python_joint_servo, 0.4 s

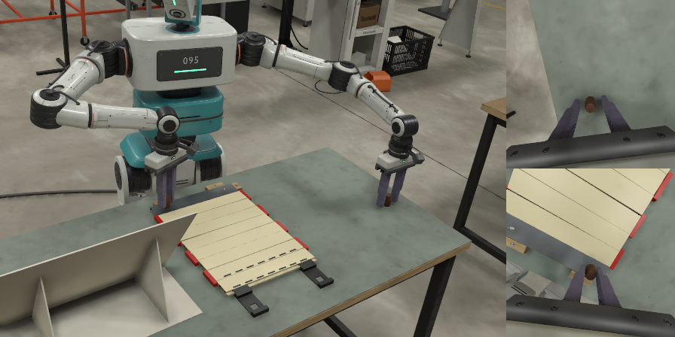R joints 85 40 -99 124 -100 82 -126, 346 -132 36, 0 0 -100, 52 -86 0, 25. L joints 73 58 -79 55 85 -83 7, 519 531 18, 0 0 -100, 19 -98 0, 51. Torso joints 392. Base. Camera 1732 -557 1006, -77 39 -50, 41 91 8
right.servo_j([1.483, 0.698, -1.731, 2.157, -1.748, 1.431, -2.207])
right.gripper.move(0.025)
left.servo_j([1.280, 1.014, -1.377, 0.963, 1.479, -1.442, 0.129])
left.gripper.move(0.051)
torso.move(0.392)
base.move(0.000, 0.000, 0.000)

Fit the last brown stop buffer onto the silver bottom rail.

right.servo_j([1.480, 0.696, -1.733, 2.156, -1.752, 1.427, -2.206])
right.gripper.move(0.013)
left.servo_j([1.279, 1.017, -1.377, 0.969, 1.478, -1.440, 0.131])
left.gripper.move(0.013)
